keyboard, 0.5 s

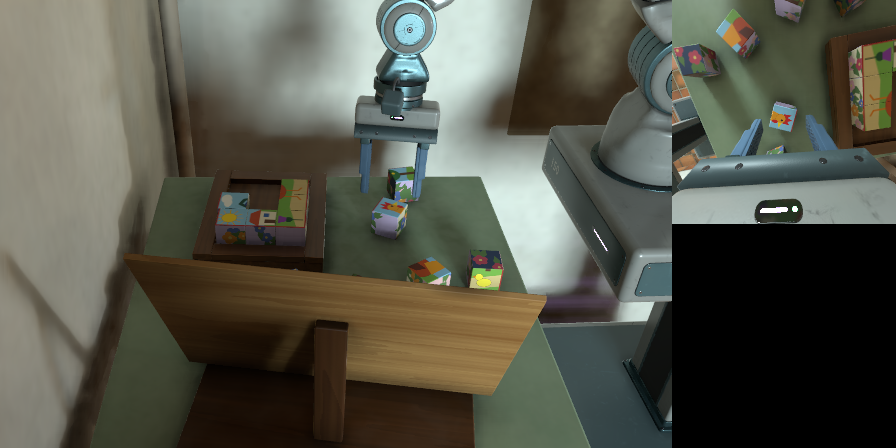R 92 536 843, -2 99 -17, -99 -1 11, 62. Camera 612, 2 58 81, 100 -3 0

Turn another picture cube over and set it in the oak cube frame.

> f35 s2 i8 e17 l2
